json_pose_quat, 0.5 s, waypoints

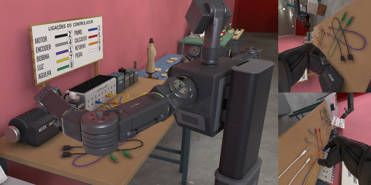R 451 -368 172, 57 5 -82, -9 100 0, 17, tips 12 18 104, 13 60 105, 6 36 62, -8 34 55, -18 32 50. L 449 370 168, 57 -5 -82, 8 100 0, 17, tips 13 -18 105, 13 -60 106, 6 -36 62, -8 -33 56, -18 -33 50. Base. Camera -418 979 652, 60 -73 -33, -77 -64 2
{"right": {"position": [0.451, -0.368, 0.172], "rotation": [0.302, -0.044, 0.952, 0.014], "gripper": 0.017, "thumb": [0.012, 0.018, 0.104], "index": [0.013, 0.060, 0.105], "middle": [0.006, 0.036, 0.062], "ring": [-0.008, 0.034, 0.055], "little": [-0.018, 0.032, 0.050]}, "left": {"position": [0.449, 0.370, 0.168], "rotation": [0.301, 0.040, 0.953, -0.012], "gripper": 0.017, "thumb": [0.013, -0.018, 0.105], "index": [0.013, -0.060, 0.106], "middle": [0.006, -0.036, 0.062], "ring": [-0.008, -0.033, 0.056], "little": [-0.018, -0.033, 0.050]}, "base": [0.000, 0.000, 0.000]}

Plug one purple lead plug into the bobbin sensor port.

{"right": {"position": [0.452, -0.370, 0.171], "rotation": [0.301, -0.044, 0.952, 0.015], "thumb": [0.013, 0.018, 0.104]}, "left": {"position": [0.451, 0.369, 0.167], "gripper": 0.018, "middle": [0.006, -0.037, 0.061]}, "base": [-0.010, 0.018, -0.057]}
